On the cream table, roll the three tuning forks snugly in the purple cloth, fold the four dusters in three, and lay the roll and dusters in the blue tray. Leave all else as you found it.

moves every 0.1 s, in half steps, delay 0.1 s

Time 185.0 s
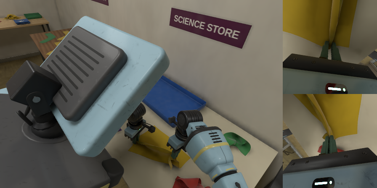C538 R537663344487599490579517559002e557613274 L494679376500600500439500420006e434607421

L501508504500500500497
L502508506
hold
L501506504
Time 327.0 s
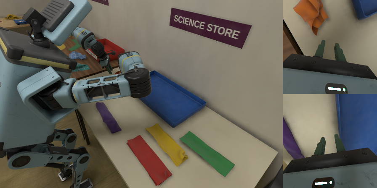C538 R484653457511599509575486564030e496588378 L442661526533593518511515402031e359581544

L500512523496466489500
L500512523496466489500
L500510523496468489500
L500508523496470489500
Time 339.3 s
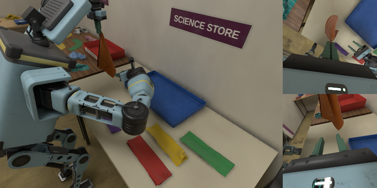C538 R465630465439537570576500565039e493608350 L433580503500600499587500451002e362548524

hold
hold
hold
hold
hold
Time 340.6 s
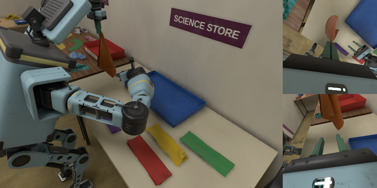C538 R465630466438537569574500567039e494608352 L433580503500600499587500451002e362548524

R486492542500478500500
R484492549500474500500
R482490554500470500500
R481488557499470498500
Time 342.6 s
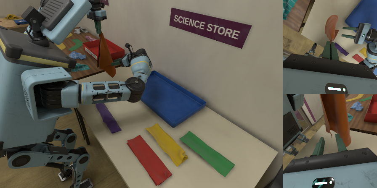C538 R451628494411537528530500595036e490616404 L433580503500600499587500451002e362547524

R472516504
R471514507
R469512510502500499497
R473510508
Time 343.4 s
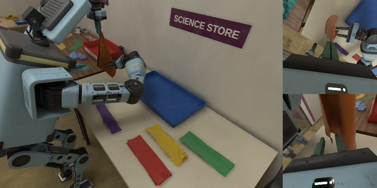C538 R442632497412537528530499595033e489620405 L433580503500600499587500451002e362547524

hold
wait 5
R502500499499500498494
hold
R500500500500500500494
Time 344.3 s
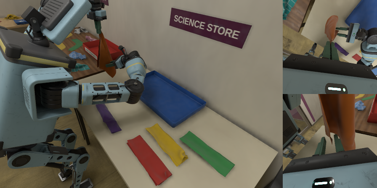C538 R442632497412538528530499595021e489619405 L433580503500600499587500451002e362547524

hold
R500500500500500500494
hold
R500500500500500500495
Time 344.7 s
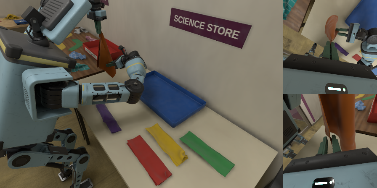C538 R442632497412538528530499595015e489619405 L433580503500600499587500451002e362547524

hold
R500500500500500500497
hold
R500500500500500500497
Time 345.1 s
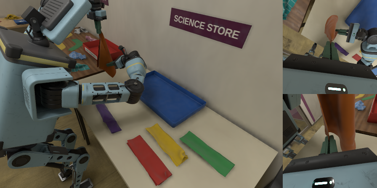C538 R442632497412538528530499595003e489619405 L433580503500600499587500451002e362547524

hold
hold
hold
hold
R500500500500500500504
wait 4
R506496493497502497500e508482493 L501500502500508500500
R514494486493504492500e511476485 L501500504500516500500
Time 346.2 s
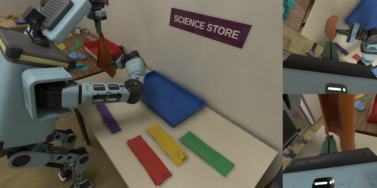C538 R442632496412539528530500595002e490618405 L433580503500600499586500449002e362547524

R523490481491506488500e514474480 L503500503500522500500
R524488478491506486500e514472475 L504500505500526500500
R527488477490508485500e514466475 L504502505500530500500
R527488475490508485500 L504500505500532500500
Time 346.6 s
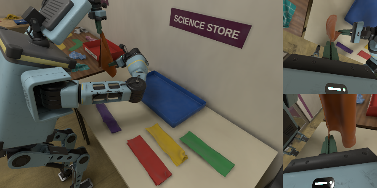C538 R448629491419551529536504593002e493612400 L434580504500600499573499432002e363549525

R527486475489508483500 L506502504502532499500
R527486475487508483500 L506504504502532499500
R527486475487510483500 L506506504500534500500
R529486474487510483500 L506508504500534500500
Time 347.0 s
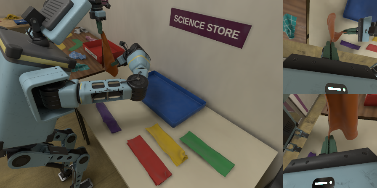C538 R453626486427561530542507590002e495605394 L435581505500600500557499418002e365551526

R529484476489508483500 L508508503500534500500
R527484477489508483500e505460479 L508510503501536502500e509508501
R525484475487510483500 L508512503501536502500e507508502
R525484475487510483500 L507514502500534500500e508510503
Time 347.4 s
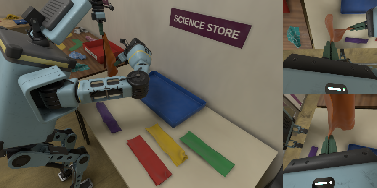C538 R459623481437572529549509587002e496597390 L436583506499600500533500406002e367553527

R526486477487508483500 L509516501500534500500
R526486477487508483500 L510516503500534500500
R526484477489510483500 L510516503500534500500
R526486477489510483500 L509518501500534500500
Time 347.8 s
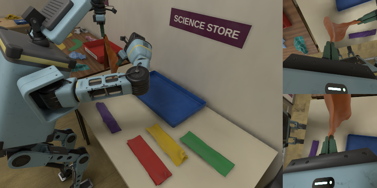C538 R465620476449582526556509582002e496591387 L438586507499600500509500400002e369556528

R526488477487510482500 L508520499500534500500
R524488478487510482500 L509522501499534498500
R524488480489508483500 L511524500499534498500e506512504
R524488480489508483500 L511524500500532500500
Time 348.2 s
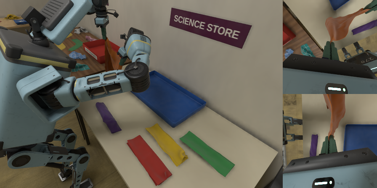C538 R470617471462590521563509577002e495585385 L440591507500600499483499401002e371560529

R524490478487510483500e495470491 L511526500502534499500
R523488481487510483500 L513528499502534499500
R523488481487510483500 L512528498500534500500
R521490481487510483500 L512530498500534500500
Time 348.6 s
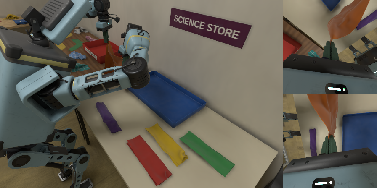C538 R475615467474596515569508572002e494579384 L443597506500600500459500409002e373564530

R521490483489508483500 L511530496500534500500
R520490484489508483500 L513530495500532500500
R518490485489508483500 L513530495500532500500
R516490485490508485500 L513530495500532500500
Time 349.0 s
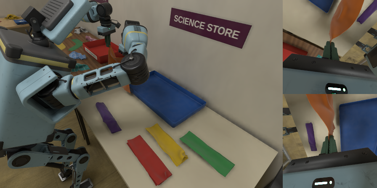C538 R479612463487599508574504567002e493575384 L446604506500600500438500422002e376568530

R517492487488508485500 L513530495500530500500e510512498
R515492490491508486500 L513528495500526500500
R512492491493508488500 L511522496500522500500
R508494493495506491500 L509516496500516500500
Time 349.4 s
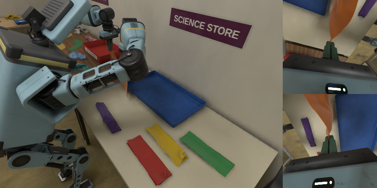C538 R482611461498600502578501562002e491572385 L448609504500600500424500435002e378571530

R505498496496502495500 L506508498500510500500
hold
hold
L497500499
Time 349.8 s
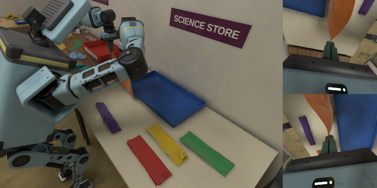C538 R483610460500600500579500561002e491571386 L449610504500600500421500439002e379572530

hold
L500500500
hold
hold
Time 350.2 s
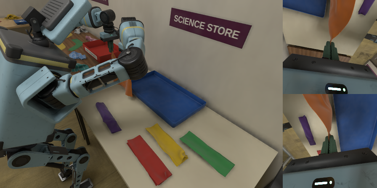C538 R483610460500600500579500561002e491571386 L449611504500600500421500439002e378572530

hold
hold
hold
hold
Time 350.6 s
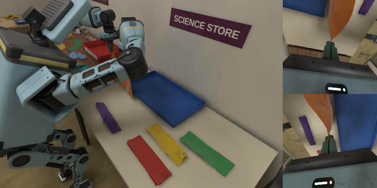C538 R483610460500600500579500561002e491571386 L449611504500600500421500439002e378572530

R501500497 L499500503
R503500497 L497500503
R504500494 L496500506
R504500494 L496500506
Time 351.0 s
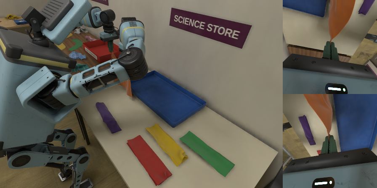C538 R483611460500600500579500561002e491572385 L448611505500600500421500439002e378572530

R504500494e499494492 L496500506
R503500497 L497500503
R503500497 L497500503
R503500497 L496500506
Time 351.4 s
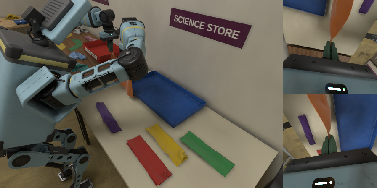C538 R484611459500600500579500561002e491571384 L448611506500600500421500439002e377572531

R504500494 L496500506
L495500504
R503500497 L497500503
R503500497 L497500503
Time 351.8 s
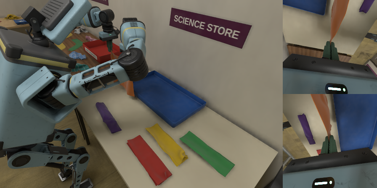C538 R485611458500600500579500561002e491571383 L447611507500600500421500439002e376572532

R503500497 L499500503
hold
hold
hold
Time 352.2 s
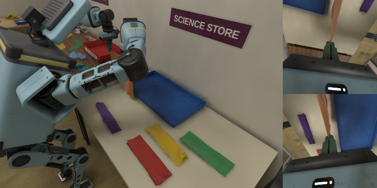C538 R485611457500600500579500561002e492571383 L446611507500600500421500439002e376572532

hold
hold
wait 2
R503512501 L503504501
R503524503 L505508502
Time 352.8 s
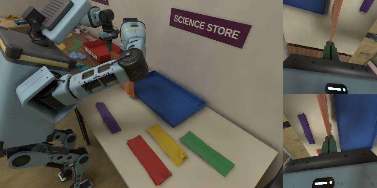C538 R485611457500600500579500561002e492572383 L447611507500600500421500439002e376572532

R504534505 L505516502
R503538503 L503520501501500497500
R500540500 L498524501
R493538494 L494528496500500500500
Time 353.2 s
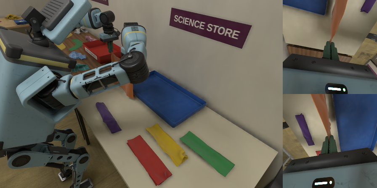C538 R486618458500600500579500561002e493576383 L447614507501600501421501439002e376575533

R482534486 L482530487
R472532478e504508481 L472532478
R467526474e502502478 L466528472e480504514
R464520473 L463522471
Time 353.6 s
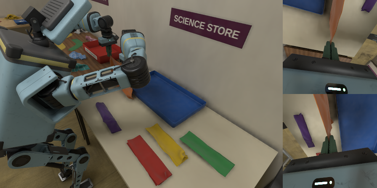C538 R481626454500600500579500561002e494578379 L442622503501600501421501439002e373577536

R466520472 L464516473
R467520474 L467520474498500501500
R470520477 L470522477
R472522478 L471522479
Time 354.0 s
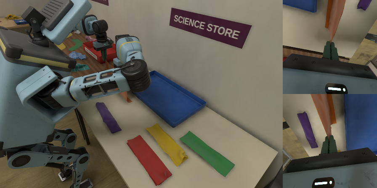C538 R474630449500600500579500561002e495579375 L436625498501600500421501438002e370578538

R474524478 L473524480
R476524481 L476524481
R482520486 L481520484
R485516489 L485514489
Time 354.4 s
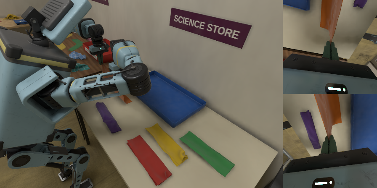C538 R469635445500600500579500561002e495582373 L430630494501600500421501438002e368580540

L492508495e494496502
hold
R500500500 L500500500
hold
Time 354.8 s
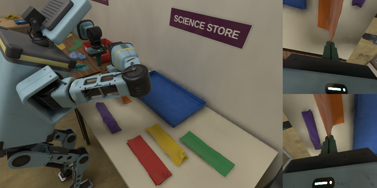C538 R467636444500600500579500561002e495582372 L429631493501600500421501438002e368580540

hold
hold
hold
hold
R502510499500498500500e499498498 L498510494500498500500
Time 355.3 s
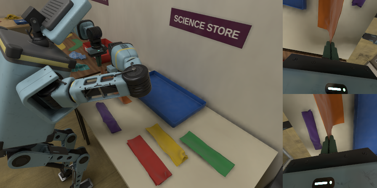C538 R467636444500600500579500561002e495582372 L429632493501600500421501438002e368580540

R504520500500494500500 L495520491499494503500
R510528505 L500528496
R516534509500498500500 L510530505
R521536516 L519534516
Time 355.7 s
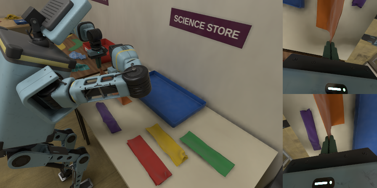C538 R469641444500600500577500563002e496584373 L429636492499600500423499436002e369583540

R526536522 L526536522
R529536525 L528536523
R528538523 L528538523
R528538523502500499500 L528538523501500497500
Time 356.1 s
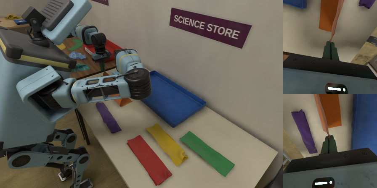C538 R475649449500600499577501564002e496589376 L434644497499600500423499436002e371588540

R528536523e502512516 L528536523e511516496
R526536522 L528534523e509514496
R526532522 L528534522e511518496
R524530519 L524530519e509518496
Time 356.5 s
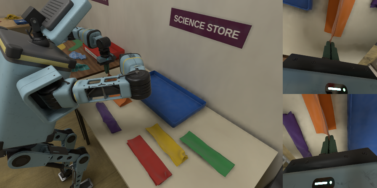C538 R480657454500600500577500564002e497592380 L440652502500600500423500436002e374592539

R522526517 L522524517e512510493
R517520515 L516520513e510508494
R511516511 L512516510
R507508506 L507510506
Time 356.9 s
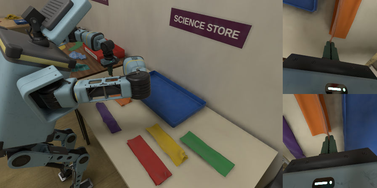C538 R484662457500600500577500564002e497594383 L444657505500600500423500436002e376594538

R503502501
hold
hold
hold
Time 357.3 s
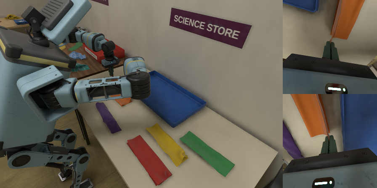C538 R485663458500600500577500564002e497594383 L445658506500600500423500436002e376595538

hold
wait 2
R497506497503500497500 L494506496503500497500
R492512495506500493500 L488512492504500494500
R488516490507500491500 L483516485507500491500
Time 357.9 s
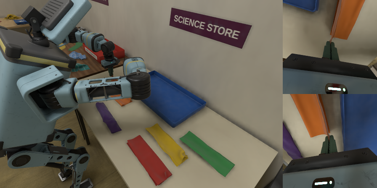C538 R484664457502600502577497564002e497594382 L444659505502600502423503436002e375595539

R487516488509500490500 L481520484509500490500
R484518487508500488500 L478524483508500488500
R482518487510500488500 L478524483508500488500
R482518487512500487500 L478524483510500488500
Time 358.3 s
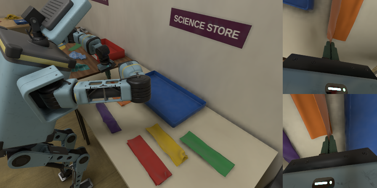C538 R480668454512599510576484563002e497596378 L439664501512599509424515437002e372596540

R483518485512500487500 L476526483512500487500
R483518485510500488500 L476528481512500487500
R483518485510500488500 L475528480512500487500
R483518485511500485500 L478526481512502487500
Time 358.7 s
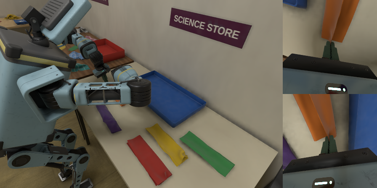C538 R477672451520596517574473561002e497598375 L435669497521596518426527438002e371598541

R484516487513500484500 L480526482512502487500
R486514491513500484500 L483524485511500485500e506512498
R488516492511500485500e501512497 L485522489513500484500e509510496
R493514492512500487500e499512498 L488518492512500487500
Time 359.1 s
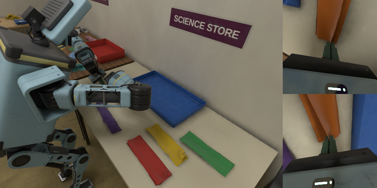C538 R474675449532591526570459558002e497602374 L431674494531591526430541442002e372601540

R493510494511498489500 L491512493508500488500
L494508496
R499502498501500497500
L500500500
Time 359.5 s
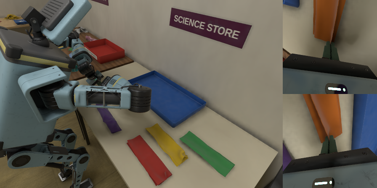C538 R474676448536588530568453557002e497604373 L430676493536589529432546443002e373603540

L500500500502500499500
hold
L500500500
R500500500500500500510 L500500500500500500510
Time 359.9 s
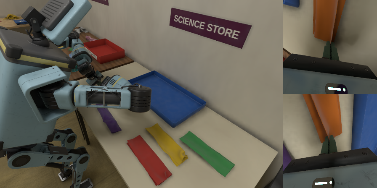C538 R474676448536588530568453557002e497604373 L430676493536588530432547444002e373603540

R498500501500500500505 L500500500500500500505
R497500499500500500505 L499498498
R497500497 L497498497500500500505
R497500497500500500503 L497500497500500500508
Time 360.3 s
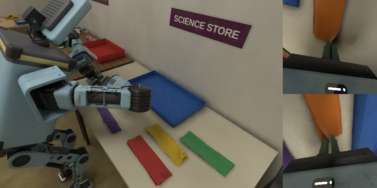C538 R473676448536588530568453557009e497604373 L429676493536588530432547444008e373603540

R497500497 L497500497
R495500498500500500505 L497500497500500500504
R496500495 L497500497
R497500497500500500504 L497500497500498500504
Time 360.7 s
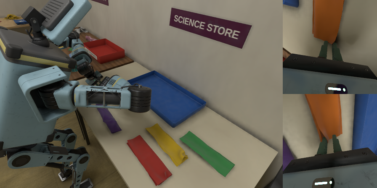C538 R472676447536588530568453557018e497604373 L429676492536588530432547444016e373603540

R497500497
L497500499
hold
hold
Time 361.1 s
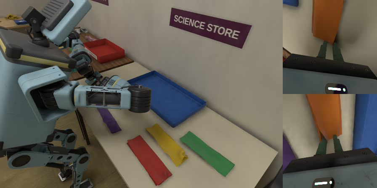C538 R472676447536588530568453557022e497604373 L428676492536588530433547443020e374604539

hold
R492490490497500503503 L495492498497502503503
R485480482494500507505 L489482494494502507505
R485474482493502509500 L490474495493500509500
R489470489492502512500 L495470498492500512500
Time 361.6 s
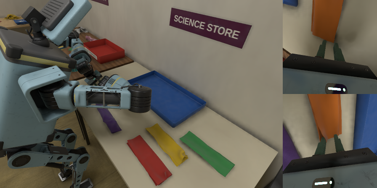C538 R469673444532591527570458558027e497602371 L426673491533591527430542442025e372601540

R496464495488500513500 L501466502489500515500
R500460500485500517500 L505460502486500518504
R499456503482500520500 L508456503484500519500e491466504
R499456503483500522503e497462508 L508454503484500519500
